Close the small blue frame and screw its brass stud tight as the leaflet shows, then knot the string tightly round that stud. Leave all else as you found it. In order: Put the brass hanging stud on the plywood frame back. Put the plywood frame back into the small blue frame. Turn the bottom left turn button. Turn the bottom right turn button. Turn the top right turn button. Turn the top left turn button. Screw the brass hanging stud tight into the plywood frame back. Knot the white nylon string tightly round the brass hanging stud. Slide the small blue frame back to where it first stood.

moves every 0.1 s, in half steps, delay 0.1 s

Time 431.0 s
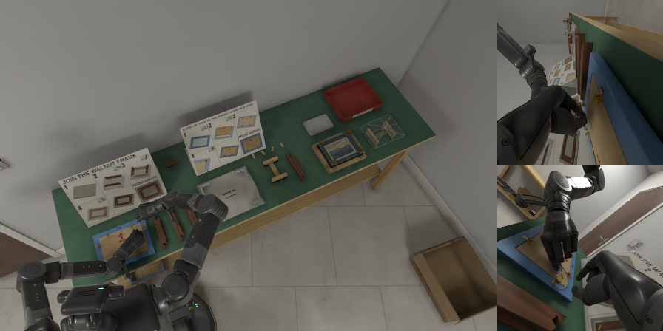C563 R378913381454589501418458460004t515534624i515560626m506544574r490540566l478539560e471831365 L371922367476560577411517458000t515459624i517449625m507455563r490457556l478458551e298853301

hold
R499498499
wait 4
L499496499503502500500
L499496499504502502500
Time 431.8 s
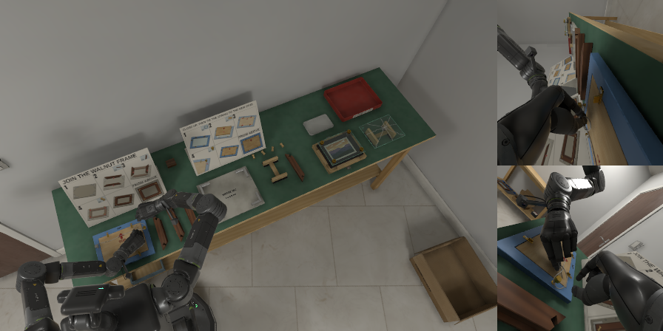C563 R378913382454589500419458459004t515534624i515560626m506544574r490540566l478539560e469831365 L371922366476560577411517458000t515459624i517449625m507455563r490457556l478458551e298853301

L499496499507504502500
L499496499507504502500
L497498500507506502500
L497498500506504503500
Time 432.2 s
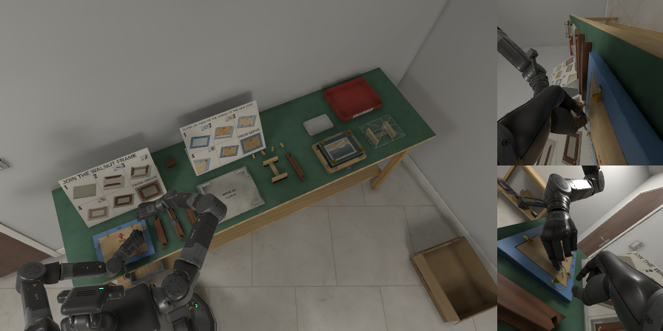C563 R378913382454589500419458459004t515534624i515560626m506544574r490540566l478539560e469831365 L371922367477556580409518461000t515459624i517449625m507455563r490457556l478458551e297853300

L497496500506504503500
L499496499506504503500
hold
hold
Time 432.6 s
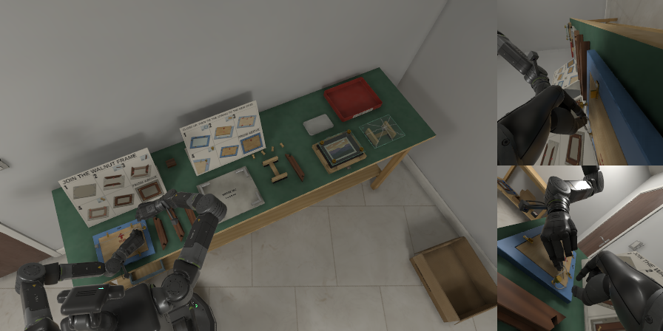C563 R378913382454589500419458459004t515534624i515560626m506544574r490540566l478539560e469831365 L371921367478553582408517465000t515459624i517449625m507455563r490457556l478458551e297854299

hold
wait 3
R500496497 L497496497496502498500
R504496499499500501500 L497496497489504497500e497478508
R507496502497502503500 L497496500479508495500
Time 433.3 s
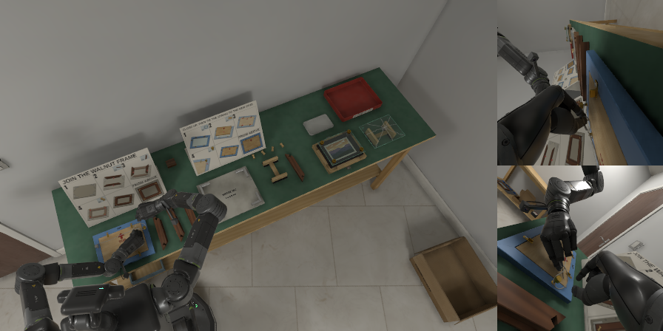C563 R378913382454589500419458459004t515534624i515560626m506544574r490540566l478539560e469831365 L371921367479554581408517465000t515459624i517449625m507455563r490457556l478458551e297854299

R511498503496502504500 L497496500471514494500
R513498505496504504500 L496494501465516494500
R513498505494504503500 L494496500464516493500
R513496505494504503500 L496496501461516493500
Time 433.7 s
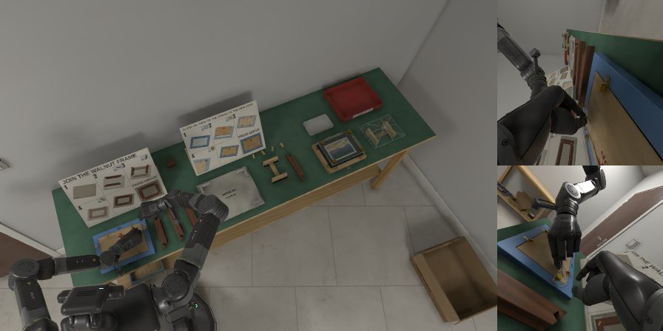C563 R380913383452588498419455462004t515534624i515560626m506544574r490540566l478539560e471832365 L370922367488570571406514470000t515459624i517449625m507455563r490457556l478458551e295845301

R514496503494504503500 L496498501461514493500
R514496503494504503500 L494494503461514493500
R514496503494504503500 L493496504464514493500
R510496502496502504500 L494494505464514493500
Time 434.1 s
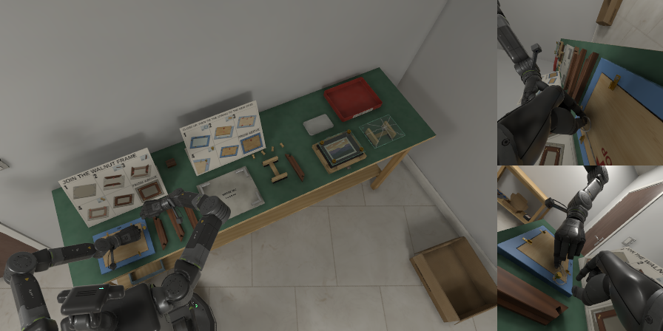C563 R383913384450587496419452466004t515534624i515560626m506544574r490540566l478539560e473833364 L370922367498586551404511476000t515459624i517449625m507455563r490457556l478458551e297834305

R506498500 L494498505464512493500
R501498499 L494496505465512494500
L493496504468512494500
L494496503475510496500e529494517
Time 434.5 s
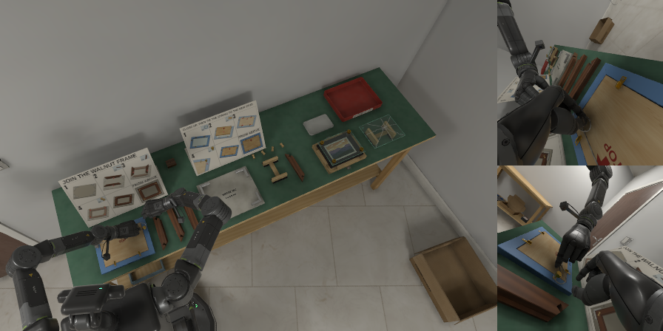C563 R384913384449586495420450467004t515534624i515560626m506544574r490540566l478539560e474834363 L369922368505595530402510482000t515459624i517449625m507455563r490457556l478458551e302827310

L496498501482506498500
hold
L500498497
hold
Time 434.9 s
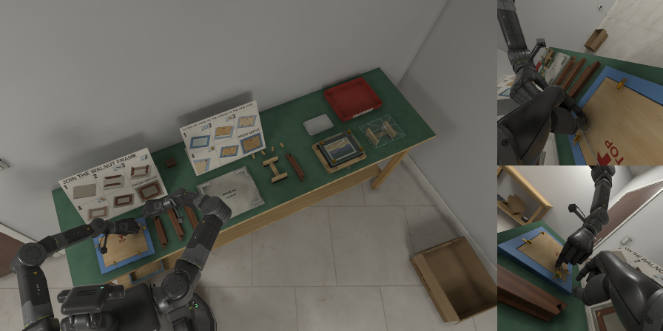C563 R384913384449586495420450467004t515534624i515560626m506544574r490540566l478539560e474833363 L369922368507598519402510485000t515459624i517449625m507455563r490457556l478458551e306825312

hold
hold
L497498497504500499500
L497498497510500499500
L497500494518498502500
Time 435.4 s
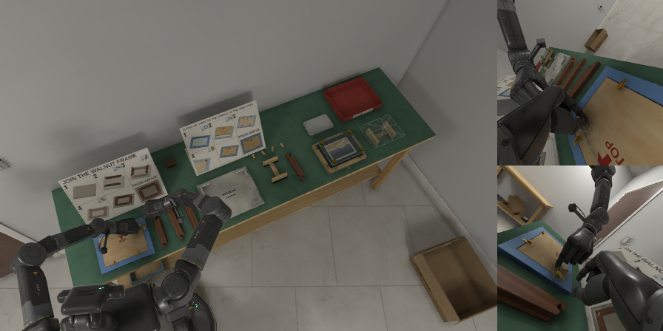C563 R384913384449586495420450467004t515534624i515560626m506544574r490540566l478539560e474833363 L369922368507598520402511485000t515459624i517449625m507455563r490457556l478458551e305826311

Rt500502500i501498499 L499500493525498504500
R494498497500500497500t500503499i501495498 L499500493532498503500
R492498497500498497500t500501500i500499500 L497500494535498503500
R487498495500496494500t500502500i500498500 L498500491535498503500
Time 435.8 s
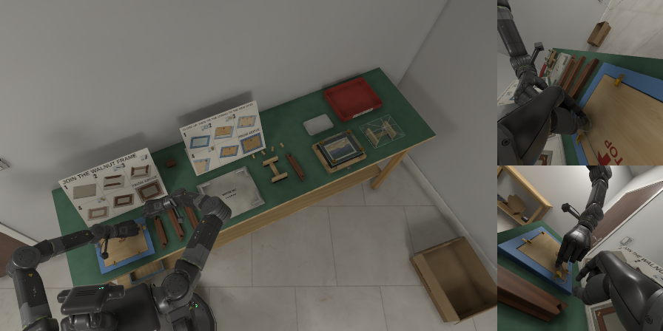C563 R384913384449586495419451467001t515535624i516558625m506544574r490540566l478539560e474833364 L369922368505594534402511485000t515459624i517449625m507455563r490457556l478458551e301828309

R485498495500496494500t500506498i501494498m500500498r500501498l501500498 L499500493535498503500
R483498494500496494500t501510497i502490497m500500497r500500497e486502505 L499502493535496503500
R483498494500494494500t499498501i499503501m500500501r500500501l500500501e487506504 L499502493535496503500
R483498494500494494500r500500502e481504506 L499502493534496504500
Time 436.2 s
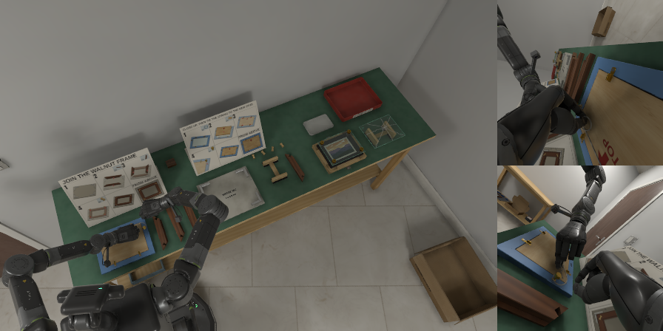C563 R381913384453588493419453465000t516540622i517552623m506544572r490540564l479539558e471833365 L368922368503583555402512486000t515459624i517449625m507455563r490457556l478458551e293837302

R480498493502494496500m500500502 L499502493532496503500e480558464
R482498495502496496500 L500502492532496503500
R485498495500496494500t500499500 L499502493530496503500
R489496494500496494500 L500500494524498502500
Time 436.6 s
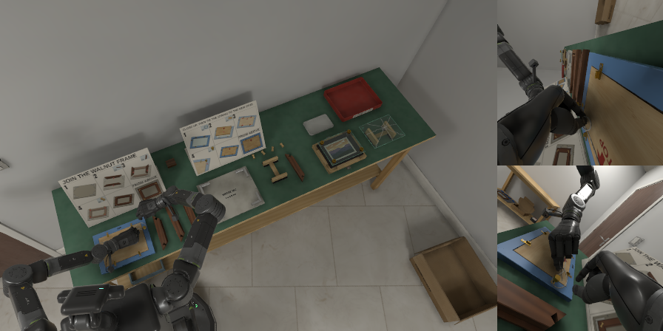C563 R378913383456589492418456462000t515536624i516558625m506544574r490540566l478539560e466832366 L368923368499567574402513486000t515459624i517449625m507455563r490457556l478458551e289851294

R493498495 L499500496517498501500
R494498497
R497498497
hold
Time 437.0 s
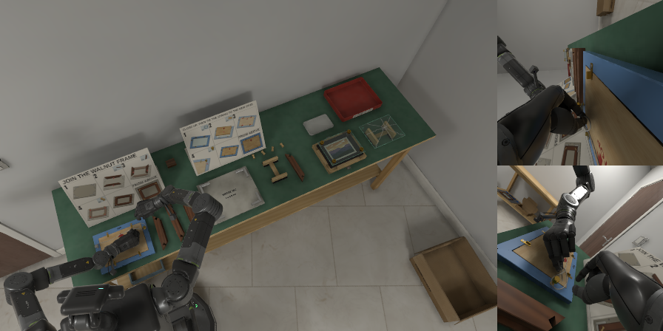C563 R376913383458590491418458461000t515535624i516558625m506544574r490540566l478539560e465832367 L368923367498560580402514487000t515459624i517449625m507455563r490457556l478458551e288856291

hold
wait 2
L499496499503498500500
L500494497503496500500
L500494497504496499500
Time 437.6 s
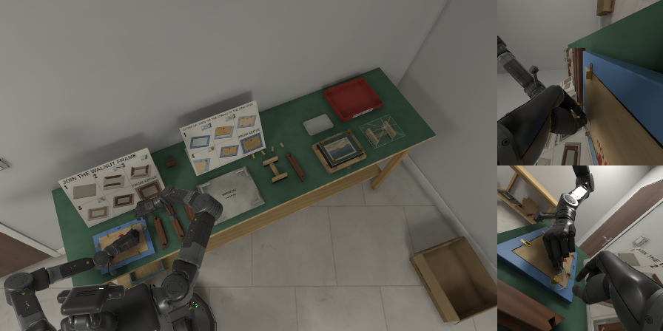C563 R376913383458590491418458461000t515535624i516558625m506544574r490540566l478539560e465832367 L368923368497559581402514486000t515459624i517449625m507455563r490457556l478458551e288856290

L501492499504496499500
L500492497506494497500
L501490499506494497500
L500492497506494497500
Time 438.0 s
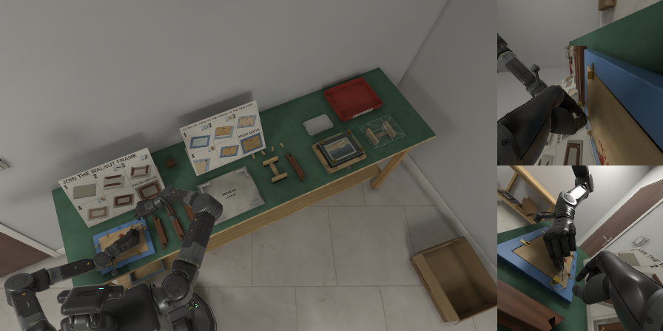C563 R376913383458590491418458461000t515535624i516558625m506544574r490540566l478539560e465832367 L368921368495557582403515483000t515459624i517449625m507455563r490457556l478458551e288857290

L499492499
L500494497504496499500
L500494497504496499500
hold
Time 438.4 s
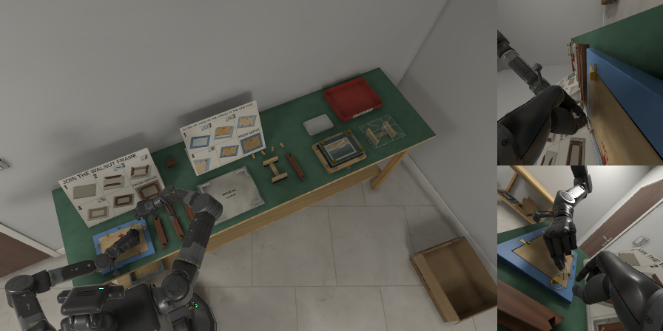C563 R376913383458590491418458461000t515535624i516558625m506544574r490540566l478539560e465832367 L368920368493555583403517481000t515459624i517449625m507455563r490457556l478458551e288859289

hold
hold
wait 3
R497498497499502499500
R496500496496504496500
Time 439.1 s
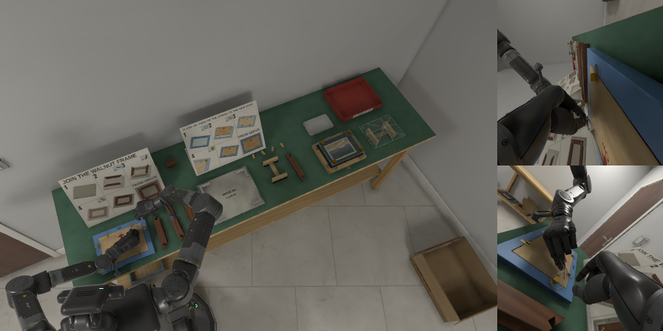C563 R376913383458590491418458461000t515535624i516558625m506544574r490540566l478539560e465832367 L368920368492554584404518480000t515459624i517449625m507455563r490457556l478458551e289860288

R492502491495508491500
R489504488491510487500e491500502
R488504487488514484500
R486504488486516485500
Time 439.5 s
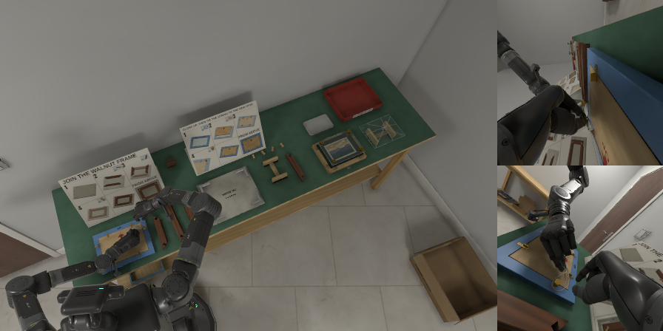C563 R375914381463592489414462467000t515535624i516558625m506544574r490540566l478539560e464831367 L368920368492554584404518480000t515459624i517449625m507455563r490457556l478458551e289860288

R485504487488516484500
R485506487488514484500
R485504487488514484500e480492505
R488506487485516484500e481492503
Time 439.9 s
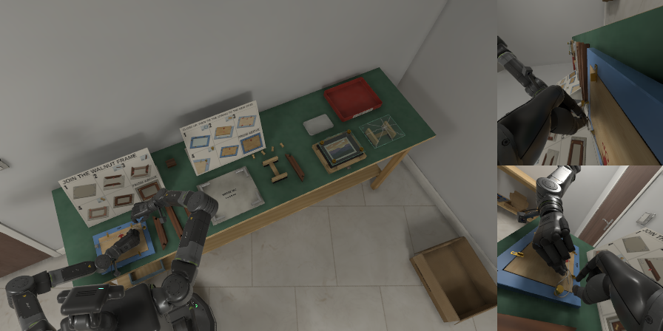C563 R373916379472595484407469480000t515535624i516558625m506544574r490540566l478539560e461829368 L368920368492554584404518480000t515459624i517449625m507455563r490457556l478458551e289860288

R486506488487516482500e479488503
R486506488488516484500e474488505
R485506487488514484500e476490503
R488504487488514487500e479494503
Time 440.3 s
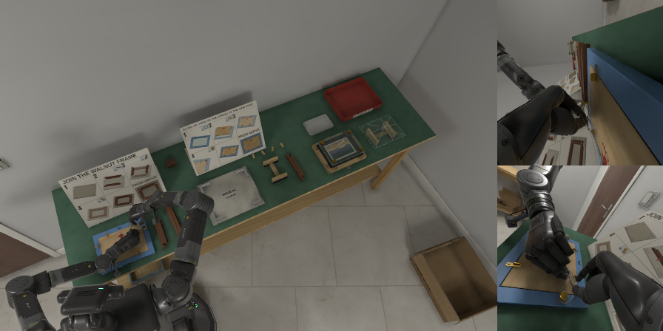C563 R370918377481595476402479494000t515535624i516558625m506544574r490540566l478539560e456827369 L368920368492554584404518480000t515459624i517449625m507455563r490457556l478458551e289860288

R491502490491510490500e483496502
R495502494495506491500e486500502
R497498497e493500501
R499498496499502499500e497498500
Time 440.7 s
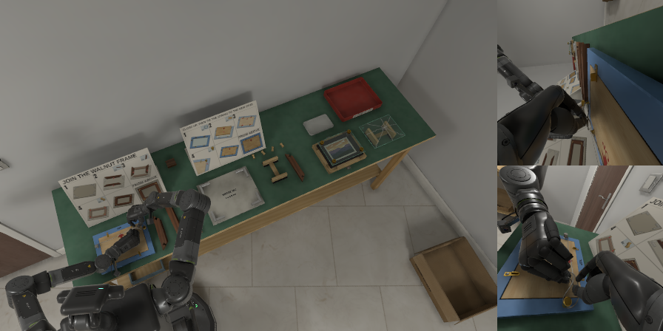C563 R369918376485595473401485499000t515535624i516558625m506544574r490540566l478539560e453826369 L368920368492554584404518480000t515459624i517449625m507455563r490457556l478458551e289860288

hold
R500498497
hold
R499498499
